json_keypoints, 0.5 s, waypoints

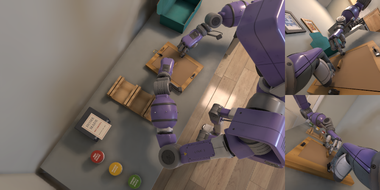R 465 -136 854, 18 38 -91, 38 82 42, 0, tips 21 44 80, 16 53 126, 6 44 74, -10 40 66. L 496 -38 848, 16 -43 -89, -30 83 -46, 0, tips 21 -44 81, 17 -50 125, 6 -43 74, -10 -40 66. Base. Camera 336 468 1806, 19 -29 -94, -86 -51 -2
{"right": {"points": [443.2, -181.8, 962.7, 461.3, -144.4, 849.7, 469.0, -128.0, 858.1], "thumb": [21.0, 44.2, 80.3], "index": [16.3, 52.9, 126.0], "middle": [5.8, 43.6, 74.1], "ring": [-9.9, 40.2, 66.2]}, "left": {"points": [476.3, 14.0, 954.2, 492.7, -29.8, 843.3, 498.7, -46.5, 852.5], "thumb": [21.1, -43.9, 80.7], "index": [16.8, -49.5, 125.1], "middle": [5.9, -43.3, 74.5], "ring": [-10.1, -40.1, 66.0]}, "base": [0.0, 0.0, 0.000]}

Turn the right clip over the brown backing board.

{"right": {"points": [452.0, -181.7, 984.5, 469.7, -144.3, 871.4, 477.4, -127.9, 879.8], "thumb": [21.7, 44.7, 80.7], "index": [17.3, 48.6, 125.1], "middle": [5.8, 43.6, 74.0], "ring": [-9.9, 40.2, 66.4]}, "left": {"points": [477.2, 12.4, 932.9, 491.3, -27.2, 820.1, 497.4, -44.2, 828.6], "thumb": [21.8, -44.1, 80.1], "index": [20.8, -30.1, 116.1], "middle": [5.7, -43.7, 74.6], "ring": [-10.2, -40.1, 65.9]}, "base": [-0.1, -0.1, 0.000]}
